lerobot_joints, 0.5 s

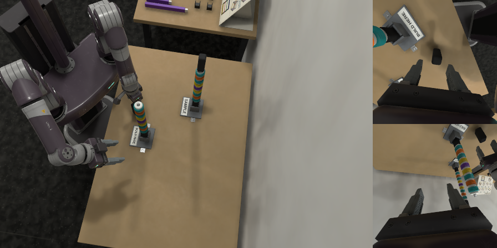R joints 21 10 -1 112 -129 -64 71, 451 -170 383, 33 62 -71, -88 47 0, 60. L joints -25 -1 36 130 -3 14 105, 261 98 137, 1 1 -100, -97 23 -1, 60. Torso joints 622. Base. Camera 845 -329 1568, -21 32 -93, 78 63 4
{"right_j1.pos": 20.7, "right_j2.pos": 10.2, "right_j3.pos": -0.6, "right_j4.pos": 111.6, "right_j5.pos": -128.5, "right_j6.pos": -63.6, "right_j7.pos": 71.2, "right_grip.pos": 63, "left_j1.pos": -25.1, "left_j2.pos": -0.7, "left_j3.pos": 35.9, "left_j4.pos": 130.4, "left_j5.pos": -2.9, "left_j6.pos": 14.1, "left_j7.pos": 104.7, "left_grip.pos": 64, "t1.pos": 622.4, "forward.pos": 0.0, "left.pos": 0.0, "turn_left.pos": 0.0}

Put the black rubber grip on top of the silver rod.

{"right_j1.pos": 20.7, "right_j2.pos": 10.2, "right_j3.pos": -0.6, "right_j4.pos": 111.6, "right_j5.pos": -128.5, "right_j6.pos": -63.6, "right_j7.pos": 71.2, "right_grip.pos": 63, "left_j1.pos": -25.0, "left_j2.pos": 0.6, "left_j3.pos": 36.8, "left_j4.pos": 130.2, "left_j5.pos": 0.0, "left_j6.pos": 12.9, "left_j7.pos": 103.4, "left_grip.pos": 64, "t1.pos": 622.4, "forward.pos": 0.1, "left.pos": -0.2, "turn_left.pos": 0.0}
